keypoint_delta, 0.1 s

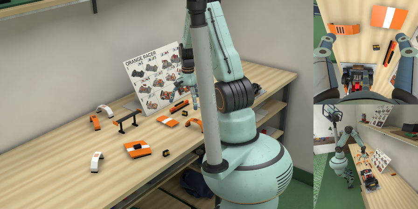R 112 817 1634, -1 100 -2, -35 2 94, 142, tips 0 -82 146, 71 41 146, -71 41 147. Base. Camera 928, -2 45 89, 100 5 0

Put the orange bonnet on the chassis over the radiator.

R462504466527500512471500485t500500500i499500500m500500500 B500500500
